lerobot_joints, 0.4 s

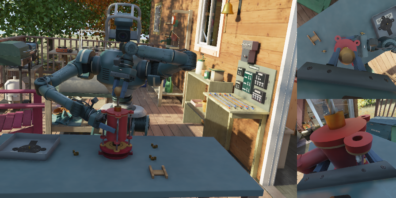R joints 70 25 -89 86 -37 22 -75, 503 110 134, 11 96 -26, 99 -12 0, 94. L joints 113 35 -93 98 -82 83 36, 504 108 286, 28 -13 -95, -46 -89 -2, 38. Torso joints 383. Base. Camera 1737 418 587, -96 -14 -24, -16 98 7
{"right_j1.pos": 70.4, "right_j2.pos": 25.1, "right_j3.pos": -89.3, "right_j4.pos": 85.9, "right_j5.pos": -36.8, "right_j6.pos": 21.6, "right_j7.pos": -75.3, "right_grip.pos": 85, "left_j1.pos": 112.7, "left_j2.pos": 35.3, "left_j3.pos": -93.0, "left_j4.pos": 98.1, "left_j5.pos": -81.7, "left_j6.pos": 83.2, "left_j7.pos": 35.7, "left_grip.pos": 35, "t1.pos": 383.2, "forward.pos": 0.0, "left.pos": 0.0, "turn_left.pos": 0.0}

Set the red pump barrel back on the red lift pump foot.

{"right_j1.pos": 68.1, "right_j2.pos": 24.8, "right_j3.pos": -88.1, "right_j4.pos": 84.8, "right_j5.pos": -36.7, "right_j6.pos": 22.5, "right_j7.pos": -76.9, "right_grip.pos": 76, "left_j1.pos": 111.9, "left_j2.pos": 35.7, "left_j3.pos": -93.5, "left_j4.pos": 99.5, "left_j5.pos": -83.1, "left_j6.pos": 82.4, "left_j7.pos": 36.5, "left_grip.pos": 26, "t1.pos": 384.0, "forward.pos": -0.1, "left.pos": 0.0, "turn_left.pos": 0.0}
